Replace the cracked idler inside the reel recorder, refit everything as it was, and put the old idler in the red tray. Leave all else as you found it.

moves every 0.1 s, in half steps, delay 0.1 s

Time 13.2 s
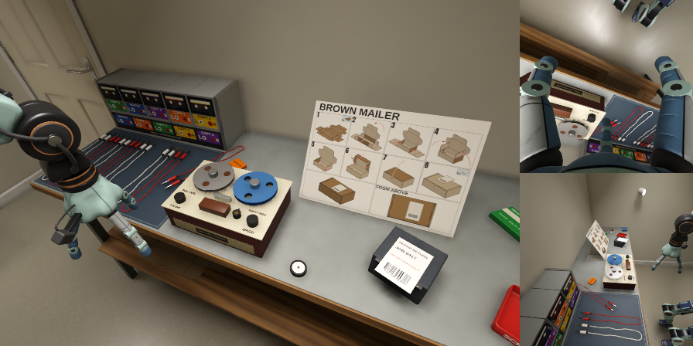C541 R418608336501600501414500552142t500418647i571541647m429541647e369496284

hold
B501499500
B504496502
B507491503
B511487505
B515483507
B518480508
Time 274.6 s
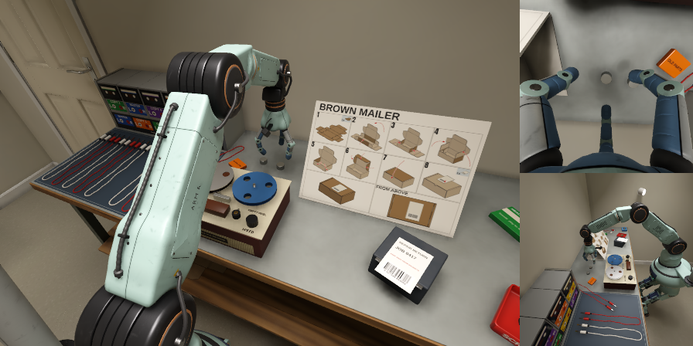C541 R506636437500600498438501578071t500450647i536521647m466520647e477549361

R508560519t500511500i489494500m509495500
R501540504502500499500t500512500i495497500m505497500
R500518500t500512500i496497500m503498500
Rt500503499i497498499m502499499
R500502500t500503499i492496498m507496498
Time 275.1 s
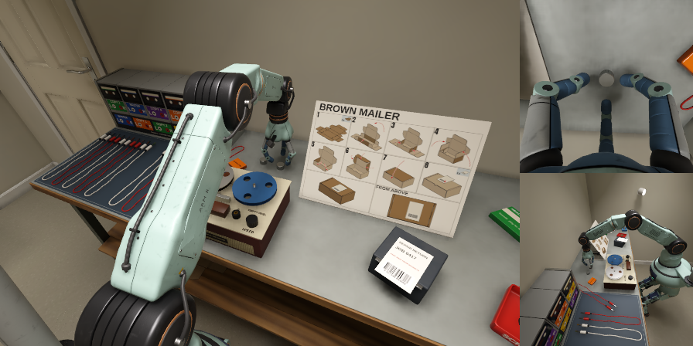C541 R507645440500600500437500578046t500465647i526515647m475515647e478554364

Rt500505500i499500500m501500500
Rt500504499i497498499m503499499
R499502498t500501500i503501501m497502501
R498512497t500502500
R499522498
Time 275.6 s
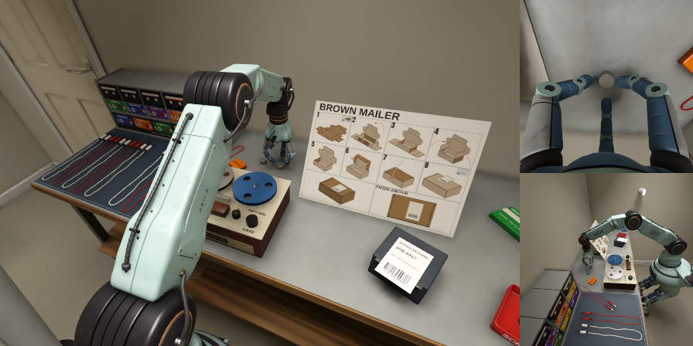C541 R507647439500600500437500578042t500469646i524514647m476514646e478554364

R499532498i501501500
R499532498
R500524500
R500516500
R500508500
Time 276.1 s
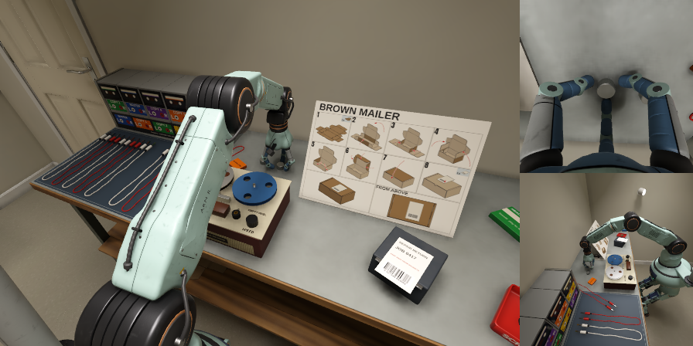C541 R506653439500600500437500578042t500471646i525514647m475515647e478557365

hold
hold
Rt500504500i496498500m504498500
hold
Rt500504500i496497500m504497500
Rt500504500i496497500m504497500
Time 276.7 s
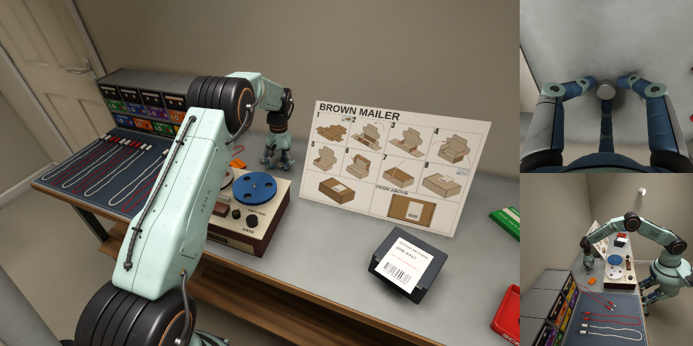C541 R506653439500600500437500578034t500475646i522513647m478513646e478557365

Rt500504500i496497500m504497500
Rt500504500i496498500m504498500
Rt500504500i496498500m504498500
Rt500504500i496498500m504498500
Rt500501500i498499499m502499499
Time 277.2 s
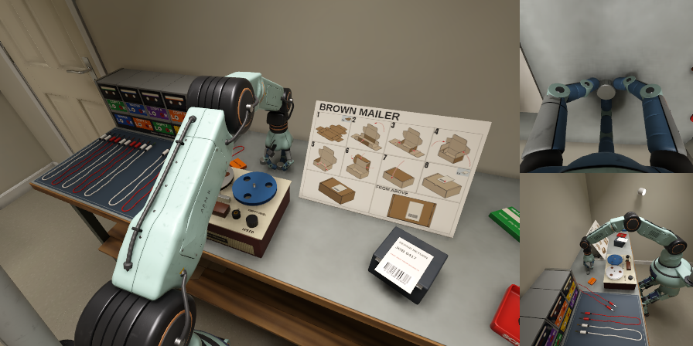C541 R506653439500600500437500578025t500480647i517510647m482511647e478557365

Rt500509496i487493493m512493494
Rt500516491i478487486m522487486
Rt500520489i474485483m526485483
R500492500i476486484m525486484
R500472500
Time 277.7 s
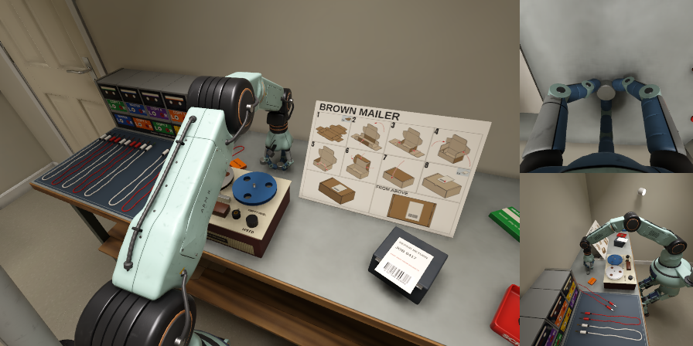C541 R506653439500600500437500578021t500482645i515509646m483509646e478557365

R500448497500498500500
R497428490500490500500
R488418476500474500500
R477422449500450500500
R467430427500428503500
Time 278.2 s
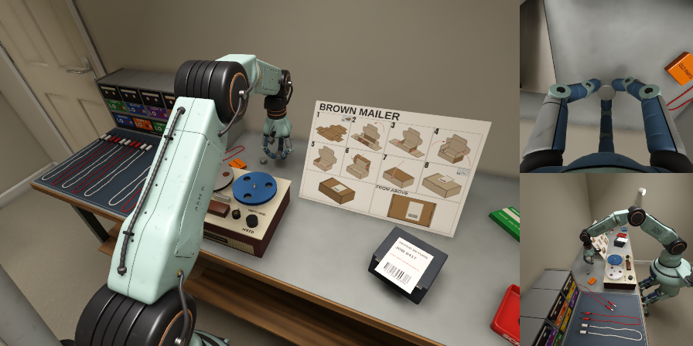C541 R504635433501600500422500563021t500482645i515509646m483509646e475543357

R463442415498416501500
R460452409498408501500
R458460403498404501500
R458468403498404501500
R458474403498404501500
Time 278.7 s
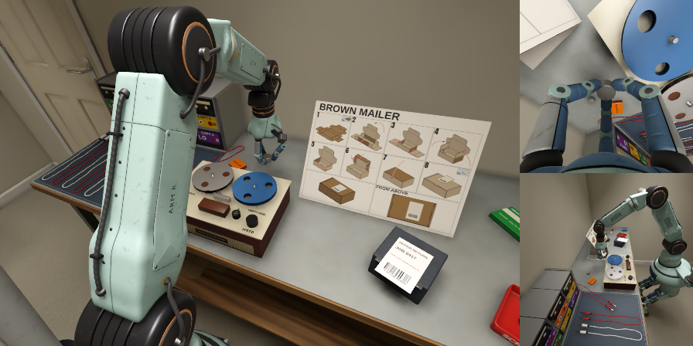C541 R494623408500600501401500483021t500482645i515509646m483509646e467522336

R459482407498408501500
R463488419498420501500
R473498440498438501500
R485510466498464501500
R494514487498484501500
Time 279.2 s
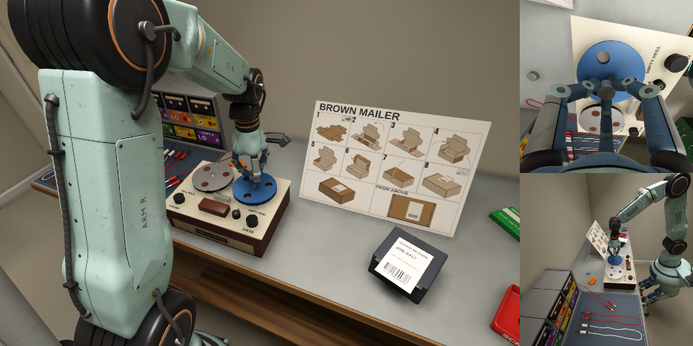C541 R486621389500600501431501427021t500482645i515509646m483509646e461513320

R499510496
hold
R500500500
hold
R500502500
R500510500
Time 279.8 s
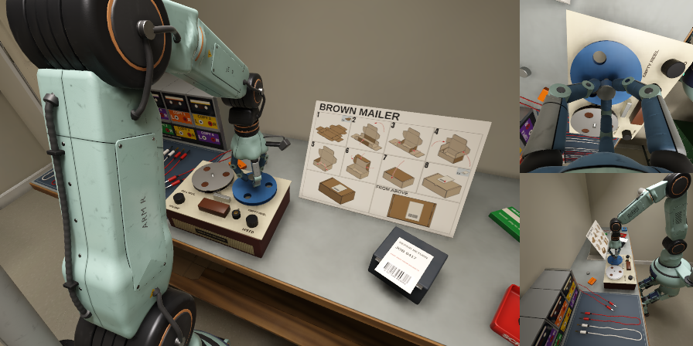C541 R485622389500600500433500426021t500482645i515509646m483509646e461513321

R502516499
R502516499
R500514500
R500512500
R500508500
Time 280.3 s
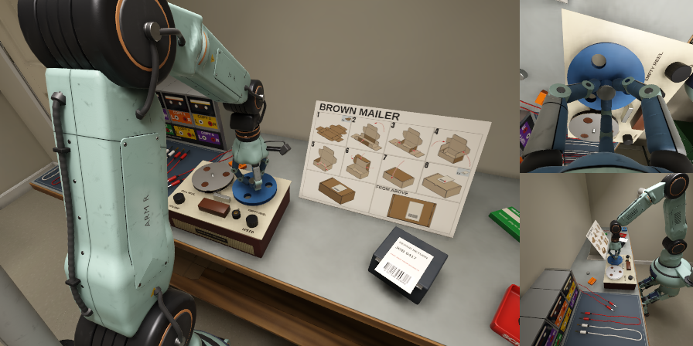C541 R486626389500600500433500426021t500482645i515509646m483509646e462514323

hold
hold
R500502500500518500500
R498502501499542498500
R498502501499574498500
R500504500500600500500
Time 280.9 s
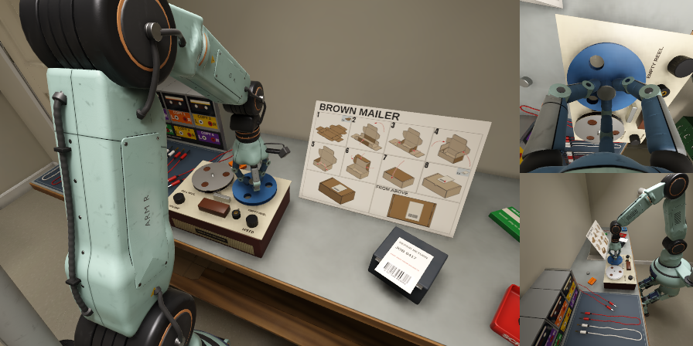C541 R486626389500600500419500442021t500482645i516509646m484510645e462514323

R500504500500612500500
R500502500499614498500
R500502500499614498500
R500504500500614500500
R500504500500614500500
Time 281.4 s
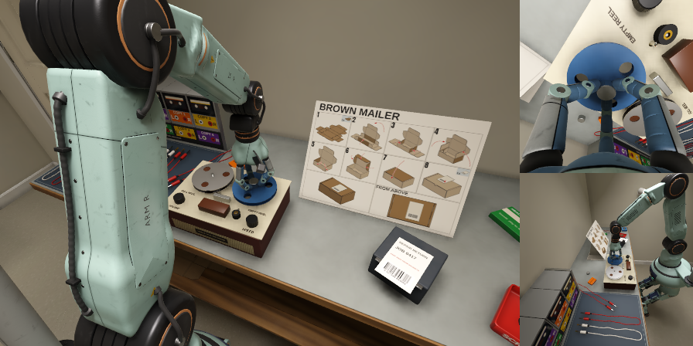C541 R485627389500600500408500539021t500482645i516509646m484510645e462514323

R500502500500614500500
R501502502499614498500
R501504502499614498500
R500504500500616500500
R500502500500612500500
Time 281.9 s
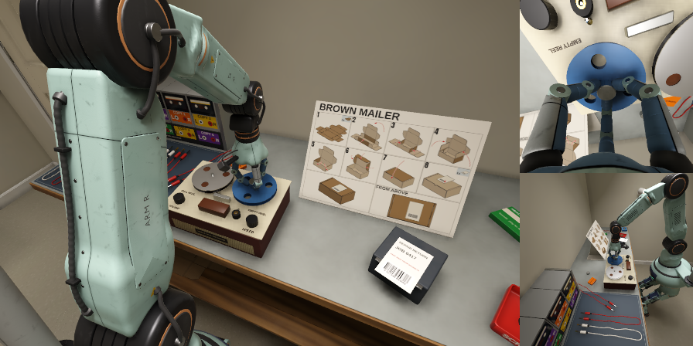C541 R485627389500600500490500599021t500482645i516508646m484510645e462514323

R500502500499612498500
R500504500499614498500
R502502499500614500500
R502502499500614500500
R500504500499614498500
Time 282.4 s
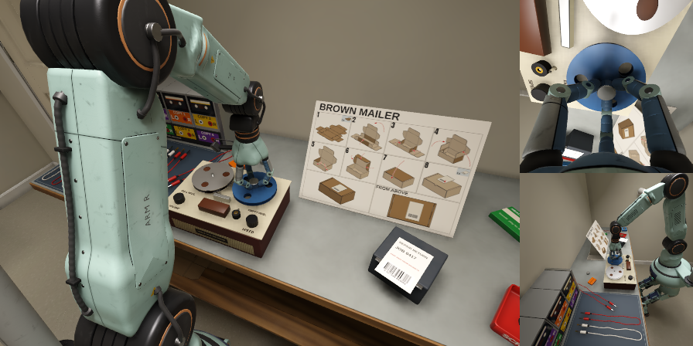C541 R485627389500600500581500559021t500482645i516508646m484510645e462514323

R500502500499614498500
R502502499499616498500i475487484m523485485
R502504499500614500500
R500504500500612500500
R500502500499612498500
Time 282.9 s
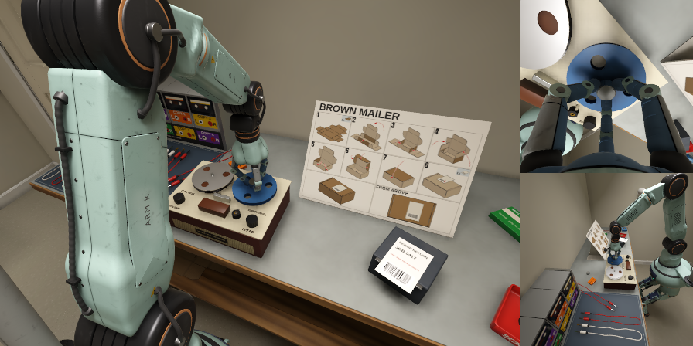C541 R486627389500600500590501457021t500482645i516509646m484509645e462514323

R500502500499612498500
R499502498499614498500
R499502498499614498500
R500504500499606498500
R500502500500566500500
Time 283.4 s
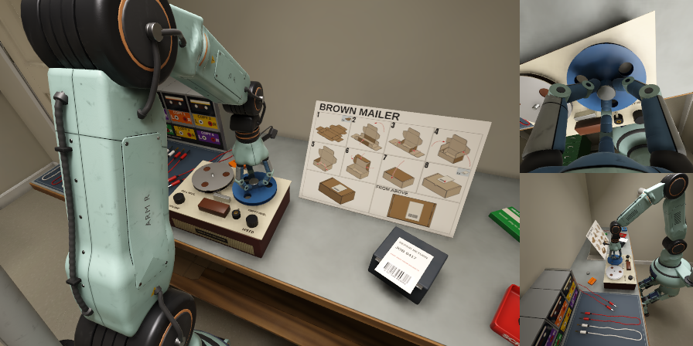C541 R486627389500600500508500400021t500482645i516509646m484509645e462514323

hold
R500502500500504500500
hold
Rt500514493i481489489m518488489
R500502500500496500500t500505498i493496497m507496497
R500502500500490500500t500499500i501500500m499500500
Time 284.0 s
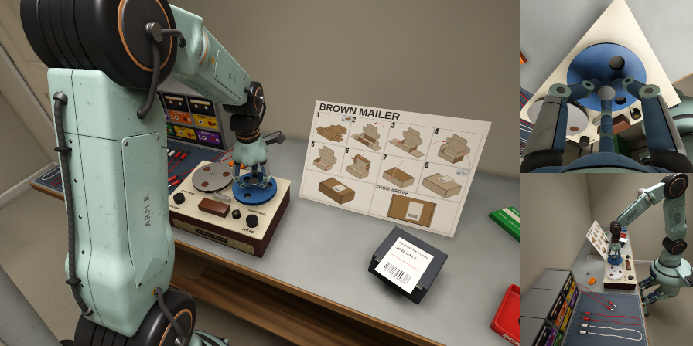C541 R486627389500600500489500401021t500482645i516509646m483509646e462514323

R500502500500478500500t500497500i503502500m498502500
R500502500500464500500t500496500i503502500m497502500
R500502500500434500500
R500500500500406500500t500499500
R500498500498396501500t500499500i503501500m499501500
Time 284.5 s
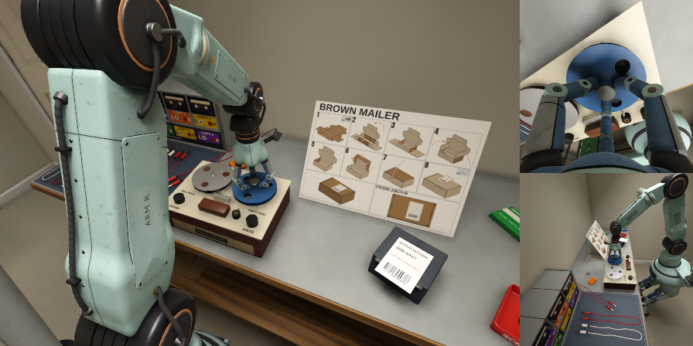C541 R486627389500600500529500404030t500477646i519511646m480511646e462514323

R500498500498394501500t500498500m498501500
R500498500501392502500t500498501
R500498500501394502500t500498501i502501501m499501501
R500498500501392502500
R500500500500394500500
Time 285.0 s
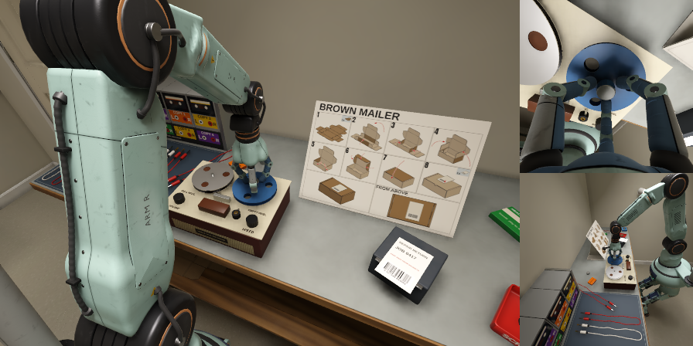C541 R486627389500600500596500473035t500475646i522512646m478513646e461514323

R500500500500394500500
R500498500498392501500
R500498500498394501500
R500500500501394502500
R500500500501392502500
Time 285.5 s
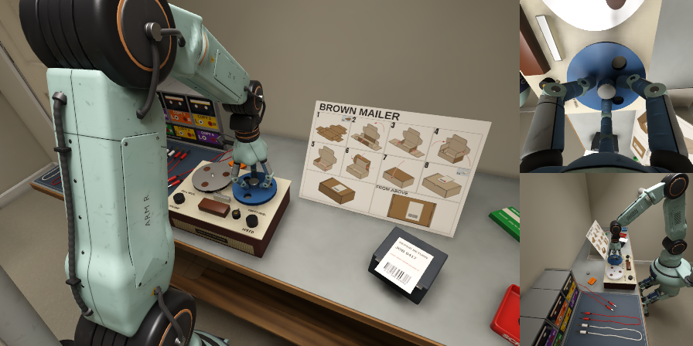C541 R486626389500600500575500566035t500474647i523513647m478513647e461514322

R500498500500394500500
R500498500500394500500
R500498500498394501500
R500498500498392501500
R498500501501394502500
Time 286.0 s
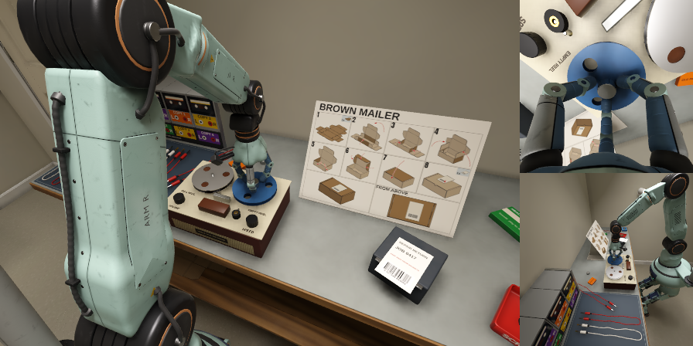C541 R486626389500600500485500599035t500474647i523513647m478513647e461514322

R500500500501392502500
R500498500500394500500
R500498500500394500500
R500498500500394500500
R500500500500396500500
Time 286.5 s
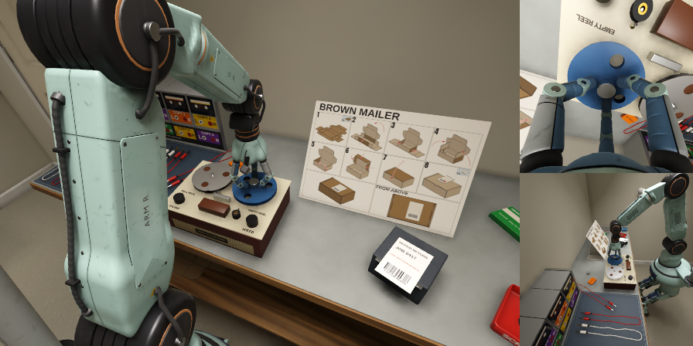C541 R486626389500600500408500540035t500474647i523513647m478513647e461514322

R500500500500400500500
R500500500500436500500
hold
hold
R500500500500500500500
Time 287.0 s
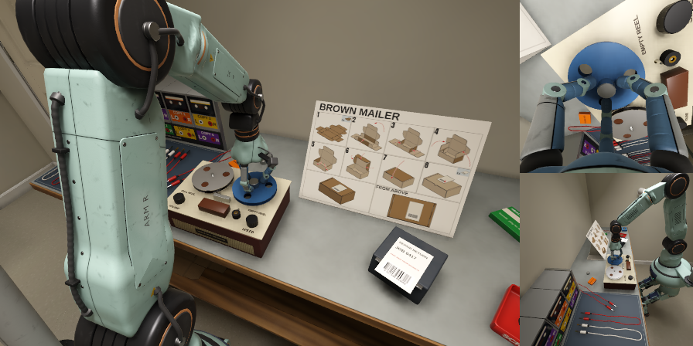C541 R485626389500600500401500484035t500474647i523513647m478513647e461514322

hold
Rt500505500i495497500m505497500
R500500500500502500500
R500500500500504500500t500505500i495497500m505497500
R500500500500506500500t500505500i495497500m505497500
R500500500500510500500t500501500i498499499m502499499
R500500500500520500500t500508496i488494494m511493494
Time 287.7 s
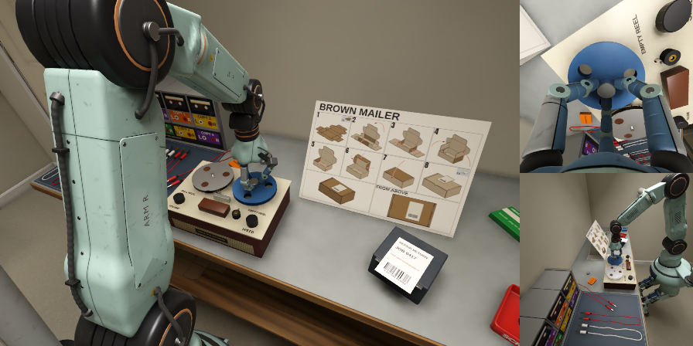C541 R486625389500600500401500487025t500480647i518510648m482510648e461514322

R500500500500534500500t500516492i479488487m521488487
R500500500500562500500t500521488i473485482m526484482
R500498500500590500500t500520489i474486483
R500498500500606500500i474488483m524483483
R500498500500608500500
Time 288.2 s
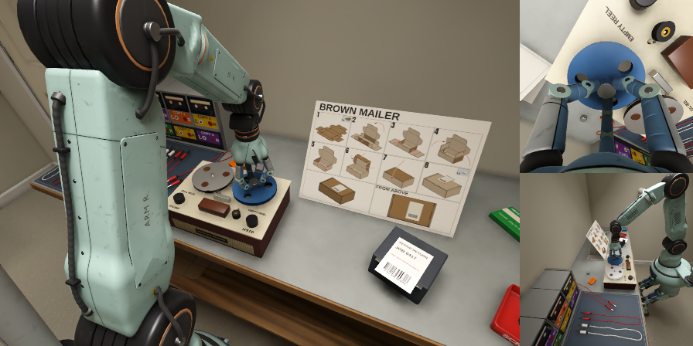C541 R485626389500600500409500542021t500481646i517508646m485511646e461514322

R500498500499608498500
R500496500499608498500
R500496500500606500500
R500496500502606499500
R500496500499606498500
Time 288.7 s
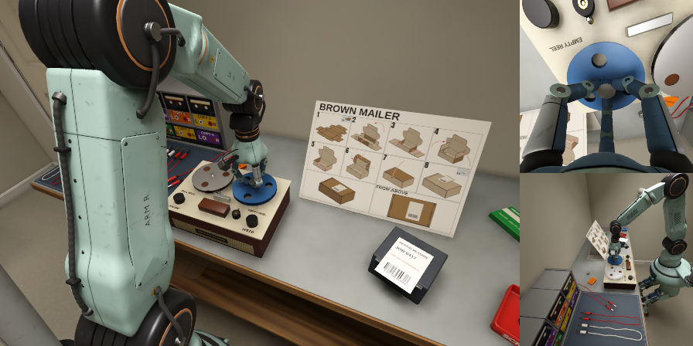C541 R485626389500600500486500599021t500481646i517508646m485510646e461514322

R500496500499608498500i474489484m523482484
R500496500500608500500
R500496500500608500500
R502496499500608500500
R500496500499606498500
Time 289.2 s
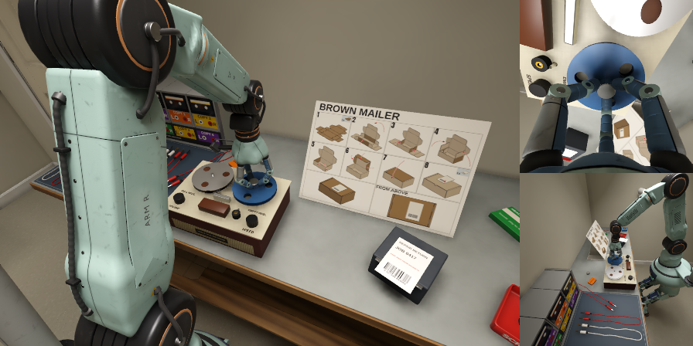C541 R486626389500600500577500564021t500481646i516508646m484510646e461514322

R500496500499606498500
R500496500500606500500
R499496498500608500500
R499496498500608500500
R500496500499606498500
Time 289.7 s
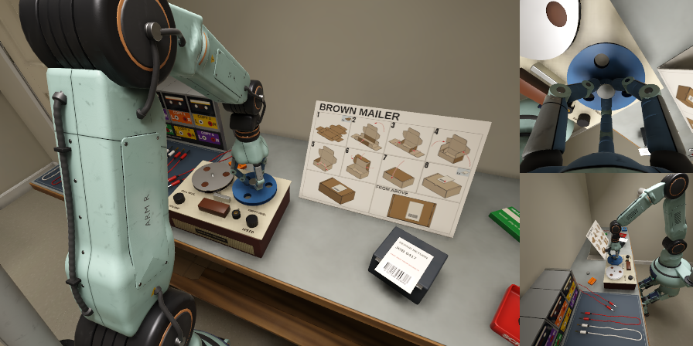C541 R486626389500600500596500471021t500481646i516509646m484509646e461514322

R500496500499606498500
R500496500502606499500
R499498498502606499500
R500496500500606500500
R500496500500598500500
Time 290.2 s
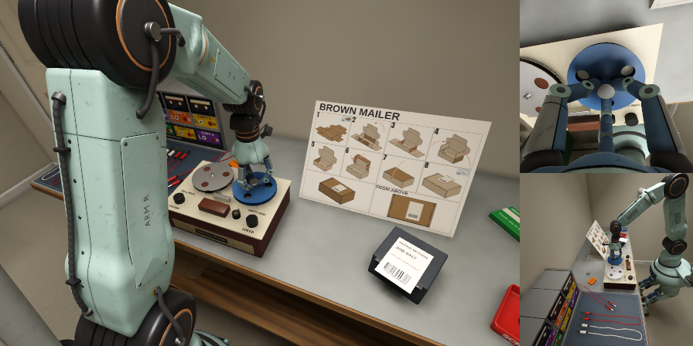C541 R486626389500600500527500404021t500481646i516509646m484509646e461514322

R500496500500562500500
R498496501500524500500
hold
hold
R500496500500494500500t500515493i481491490m519486488
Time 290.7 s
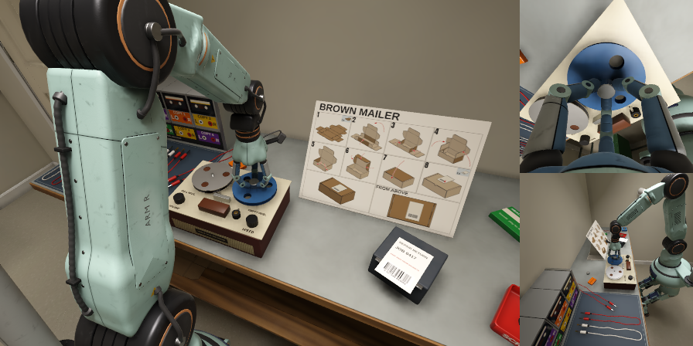C541 R486626389500600500489500401021t500481646i516509646m484509646e462514322

R500496500500490500500t500505498i493497497m507495497
R498496501500478500500t500499500i501500500m499501500
R498498501502464499500t500497500i503501500m498502500
R500500500500436500500t500495500i504502500m496503500
R500500500500408500500i503501499
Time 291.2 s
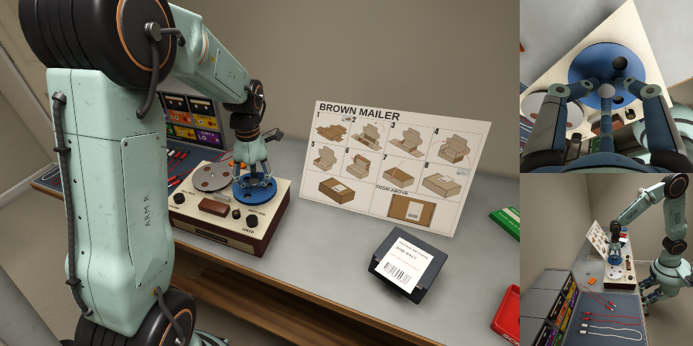C541 R485626389500600500511500401027t500479646i518511646m481511647e461514322

R500500500501394502500t500498500
R499500498501392502500t500499500i502501500m498501500
R502500499500392500500
R500500500500394500500t500499500
R500500500498392501500
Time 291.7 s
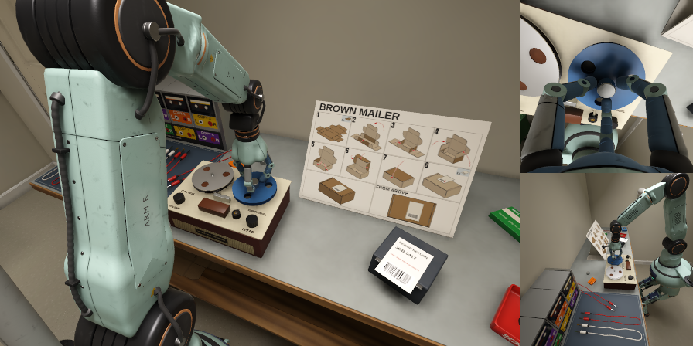C541 R486626389500600500589500454034t500475646i521512646m478513647e461514322

R500500500498394501500
R500500500501394502500
R500500500501396502500i501501500
R500500500500394500500
R500500500500392500500
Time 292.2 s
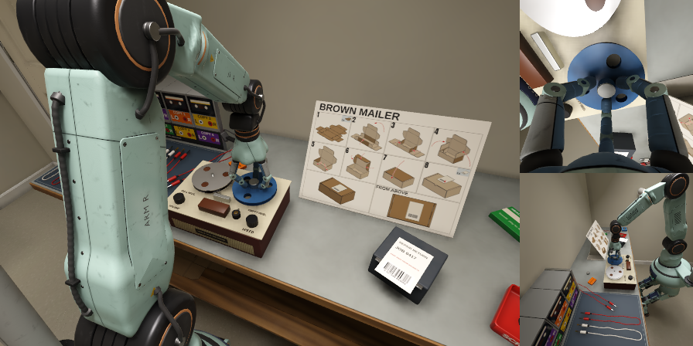C541 R486626389500600500587500550035t500475646i522513646m478513647e461514322

R500500500498394501500
R500500500498392501500
R500500500501394502500
R500500500501394502500
R500500500500394500500
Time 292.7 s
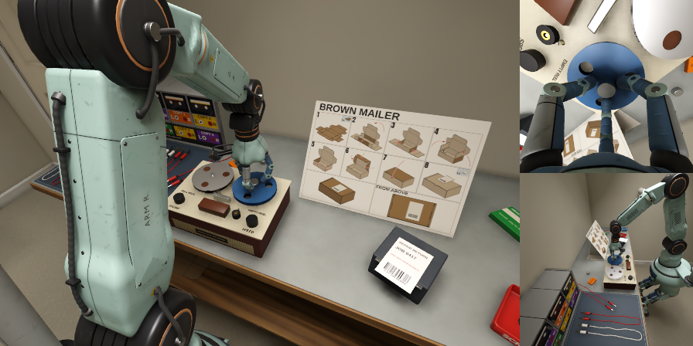C541 R485626389500600500505500600036t500475646i522513646m478513647e461514322

R500500500500392500500
R500500500500392500500
R500500500500394500500
R500500500498394501500
R500500500498394501500
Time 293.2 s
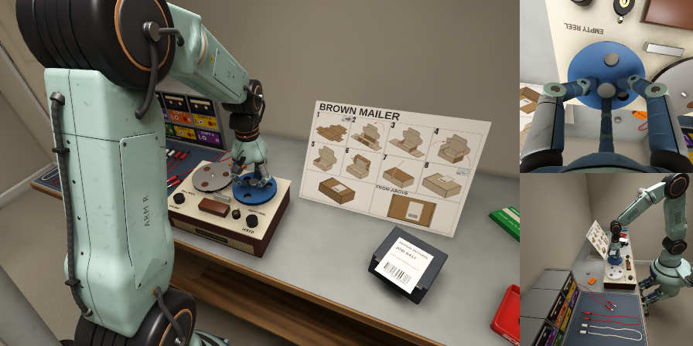C541 R485626389500600500418500558036t500475646i522513646m478513647e461514322

R500500500501392502500
R500500500501402502500
R500500500500438500500
hold
hold
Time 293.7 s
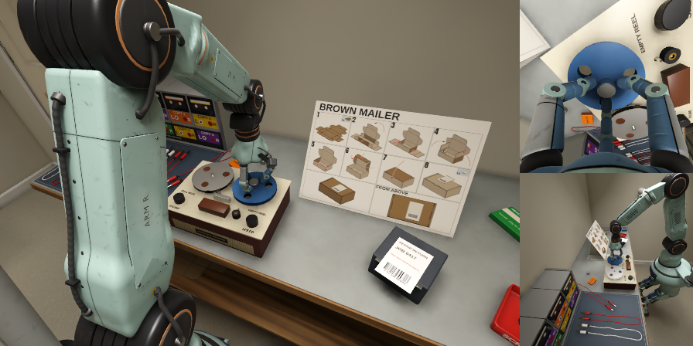C541 R486626389500600500401500484036t500475646i522513646m478513647e461514322

hold
R500500500500502500500t500504500i497498500m505497499
R500500500500504500500
R500500500500506500500t500504501m505497500
R500500500500510500500t500504500i497498500m504498500
